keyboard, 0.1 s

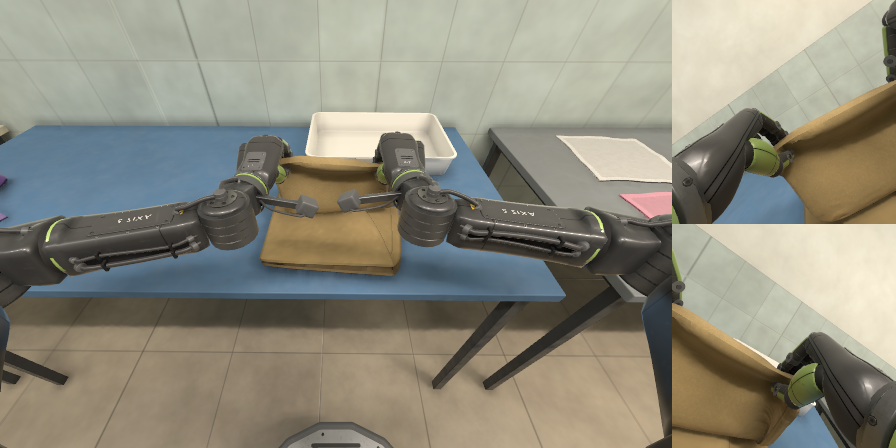R 89 301 475, -9 67 74, 2 -74 67, 4, tips 17 27 124, 22 46 124, 3 47 125, -12 47 121, -28 88 110. L -104 305 472, 12 67 73, -1 74 -67, 4, tips 18 -40 123, 23 -59 126, 4 -58 126, -13 -53 123, -28 -53 109. Base. Head 0 45. Camera 1249, 0 71 71, 100 0 0

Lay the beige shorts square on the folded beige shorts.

R> d1 f1 s1 x4 L> f1 s1 x4
